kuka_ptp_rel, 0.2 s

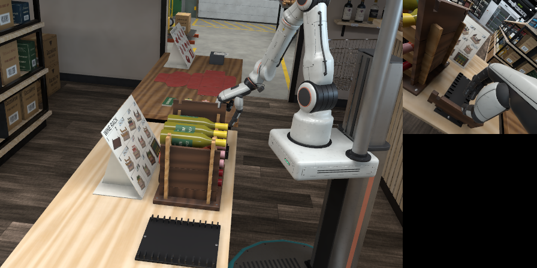R joints 75 12 138 69 41 -140, 297 -349 159, 5 1 -100, 96 -26 5, 20, tips 21 46 176, 34 87 178, 9 87 178, -14 57 94, -30 56 84. Torso joints 584. Base. Camera 796 1380 897, -20 -89 -41, -98 19 6

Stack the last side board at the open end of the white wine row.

PTP_REL {A1 0.34, A2 2.66, A3 0.16, A4 5.10, A5 -1.08, A6 -4.52}
GRIP(20.1)
